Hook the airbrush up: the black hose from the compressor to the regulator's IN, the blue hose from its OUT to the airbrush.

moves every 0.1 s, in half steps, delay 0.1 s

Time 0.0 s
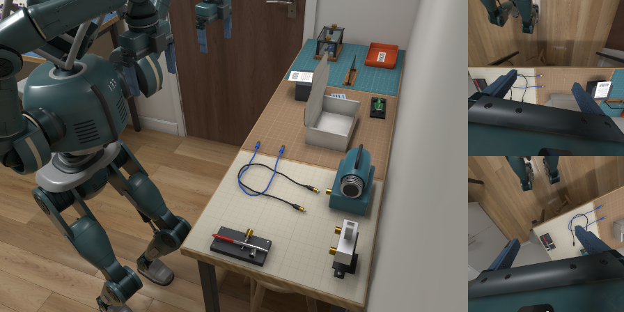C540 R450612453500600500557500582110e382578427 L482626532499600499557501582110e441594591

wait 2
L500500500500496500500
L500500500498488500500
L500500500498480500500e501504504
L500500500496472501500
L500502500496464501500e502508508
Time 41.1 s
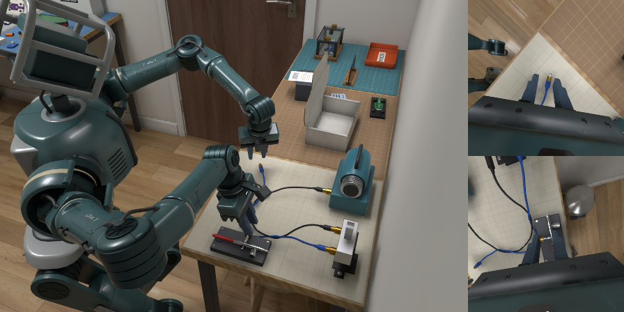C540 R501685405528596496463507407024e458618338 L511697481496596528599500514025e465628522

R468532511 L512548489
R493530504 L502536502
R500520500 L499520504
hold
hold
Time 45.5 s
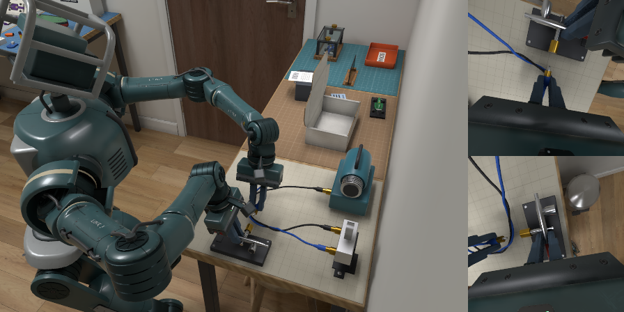C540 R495697407527596499463510408011e460624337 L507695426491596475406500535011e470643503

L497502495
hold
hold
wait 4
R500500498
hold
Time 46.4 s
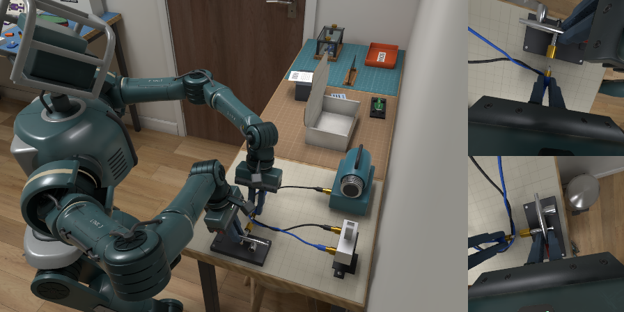C540 R495696407527596499463510408011e460623337 L506696424490596476407500537011e470643501

hold
hold
L500504490500502500500
L498506480500504500500
R500500502 L493504479
R501500504502498500500 L492500481498502500500
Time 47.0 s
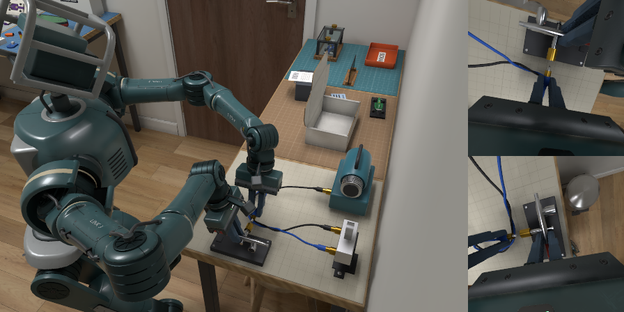C540 R495696406527596499463510408011e460623337 L506696422490596476408500538011e470644499

R505498511503494497500 L491498479496500501500
R509498521505490497500 L490498474493500504500
R511498530507488496500 L486496466489500505500
R512496538511486495500 L481494459487502505500
L478492456
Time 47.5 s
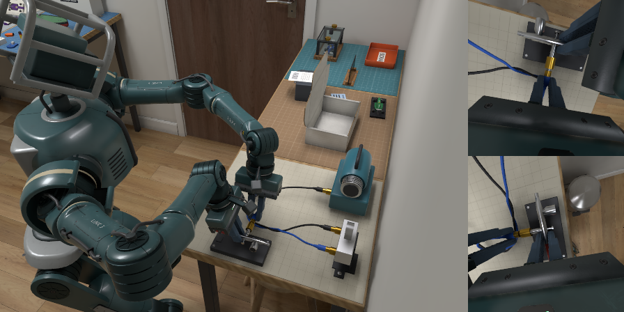C540 R496696407527596500465510407011e460624337 L506697420489596476407499538011e469644497

L479492460
R501496516507494496500 L483496467490504502500
R497496505504500499500 L485498479492504500500
R493496495502502500500e491492496 L492500490496502499500
R494498493500502500500e493494495 L498502500500500500500
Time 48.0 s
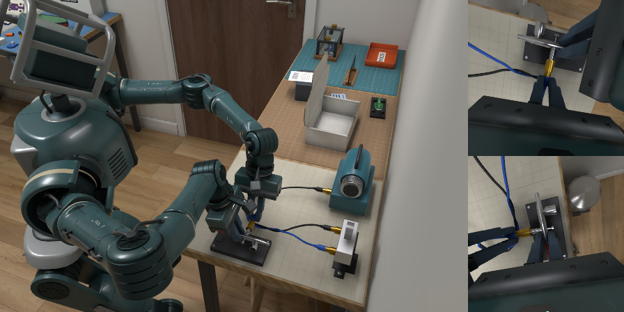C540 R496696407528596500465510407011e460624337 L505696419490597476408500538012e469644496

R496498493498502500500 L501504506
hold
hold
hold
R497512495 L504514507
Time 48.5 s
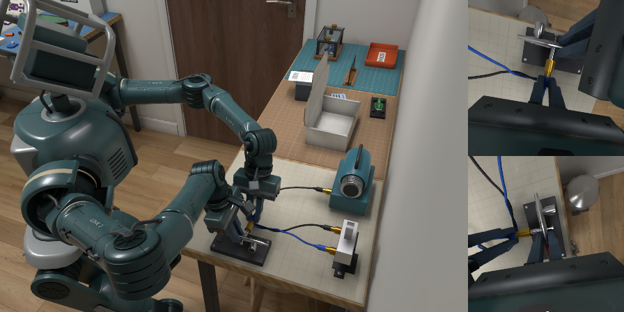C540 R495696407527596499463510407011e460623337 L504696419490596475408500538012e469644496

R499524494 L504528507
R499530494 L504532507
R499526496498502500515 L504528509504500499515
R497516497 L502518510
hold
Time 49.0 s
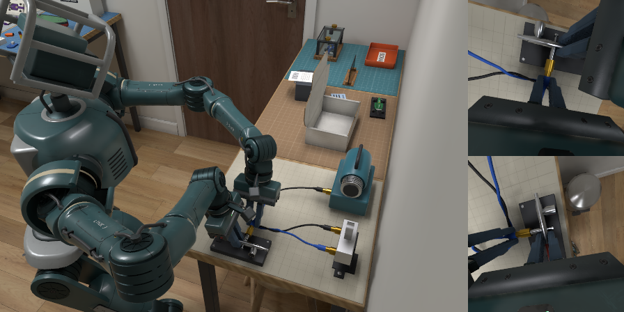C540 R495701406527596499463509408014e461625337 L505702419490596475408500538017e470647496

hold
R498496498 L500496500
R494476499 L503476505
R486452501500500500524 L503452514500500500524
R475426497e470472484 L497426531
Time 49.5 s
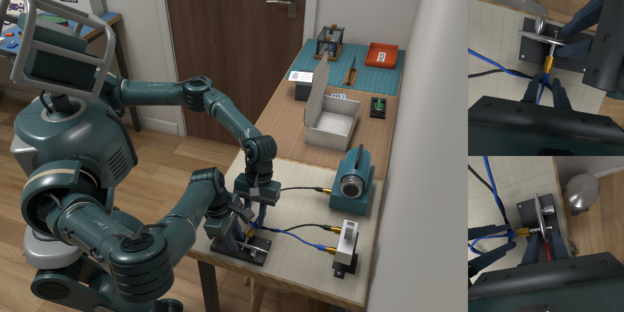C540 R494700406527596498463509408026e461625337 L505701420490597476408500539027e470646497

R467412491e458468478 L488410548e497446552
R465410489e458474476 L484410557
R467422489500500502500e463480479 L481420555
R473442490 L485442544
R482462494 L488462531
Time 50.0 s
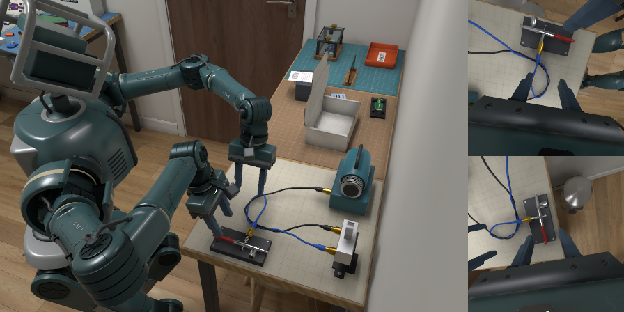C540 R486679404527596498463509408050e451618332 L502679432490597476408500538051e468634509

R493482497 L493482516500502500500
R500494498 L499494504
hold
hold
hold
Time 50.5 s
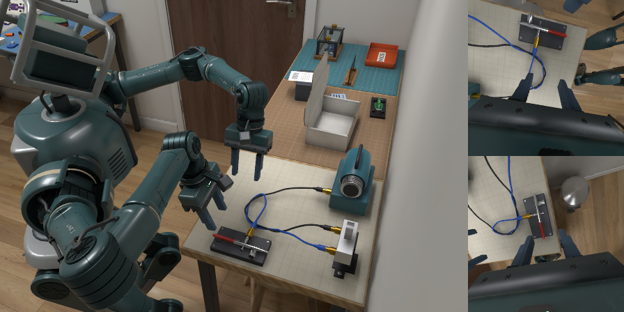C540 R484673403527596498463509408050e449617331 L501674436490597476408500539051e467631513

hold
hold
L500500500
hold
hold
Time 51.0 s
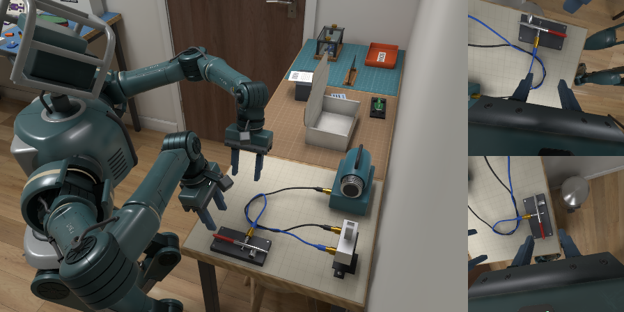C540 R484674403527596498463509408050e449617331 L501674436490597476408500539051e467631513

hold
hold
hold
hold
hold
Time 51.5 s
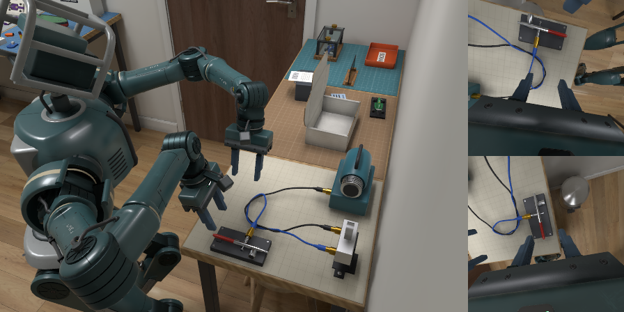C540 R484674403527596498463509408050e449617331 L501674436490597476408500539051e467631513

done
